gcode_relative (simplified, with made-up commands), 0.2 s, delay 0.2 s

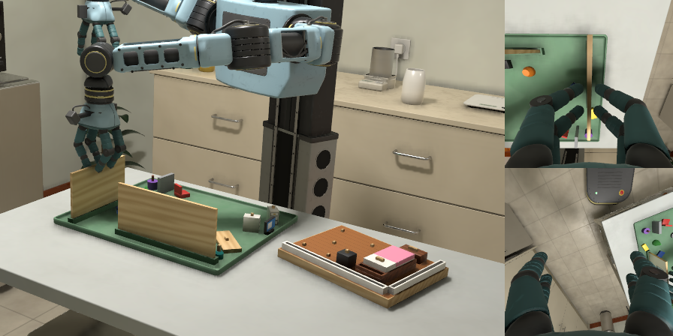R 432 -197 294, 0 0 -100, 0 100 0, 112, tips 19 -66 131, 19 66 131, -19 66 131, -19 -66 131. L 594 123 119, 1 0 -100, 37 -93 0, 15, tips 19 16 131, 19 -15 131, -19 -15 131, -19 15 131. Base. Camera 1240 1401 577, -61 -73 -31, -78 63 6

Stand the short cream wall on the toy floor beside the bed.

T2 G91 G1 X0.0 Y0.0 Z0.0 A0.0 B0.0 C0.0 S14.8
